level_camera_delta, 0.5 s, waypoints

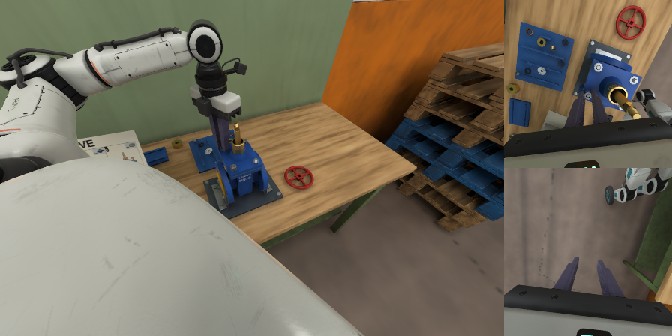R 650 203 -219, 0 100 0, -44 0 90, 45. L -89 341 395, 0 100 1, 78 0 -62, 16. Base. Head 40 49. Camera 1331, 0 75 66, 100 0 0

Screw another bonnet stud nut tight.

R500500500501500500500 L500500500500532501515 B500500500
